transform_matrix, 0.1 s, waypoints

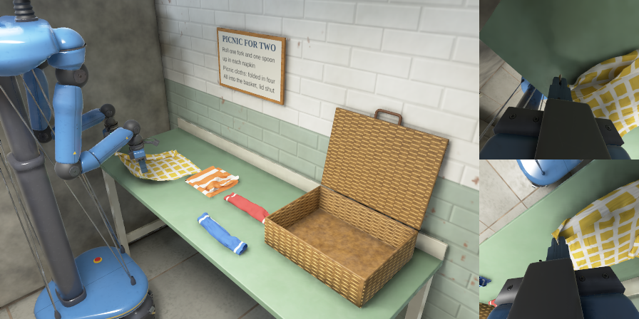R 311 -181 915, 11 0 -99, 37 93 5, 2. L 332 154 901, 6 4 -100, 63 -78 1, 3. Base. Camera -360 -1646 1772, 58 67 -47, 74 -67 -3
right matrix: -0.923 0.367 0.112 0.311 0.370 0.929 0.004 -0.181 -0.102 0.045 -0.994 0.915; gripper: 0.002
left matrix: 0.774 0.630 0.058 0.332 0.629 -0.776 0.039 0.154 0.069 0.007 -0.998 0.901; gripper: 0.003
base: 0.000 0.000 0.000

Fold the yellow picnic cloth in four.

right matrix: -0.927 0.360 0.104 0.306 0.362 0.932 0.001 -0.180 -0.097 0.038 -0.995 0.904; gripper: 0.003
left matrix: 0.914 0.404 0.042 0.326 0.404 -0.915 0.017 0.155 0.045 0.001 -0.999 0.889; gripper: 0.004
